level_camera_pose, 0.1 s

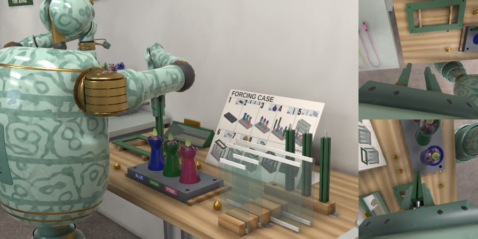R -95 386 1652, -1 100 -8, -77 -5 -63, 20. L -372 283 1843, 0 100 0, 36 0 -93, 34. Base. Camera 600, -1 24 97, 100 5 0
R476597663499600492423495437020 L407571711500600500536500407034 B500500500

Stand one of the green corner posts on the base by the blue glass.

R476598663499600492423494437000
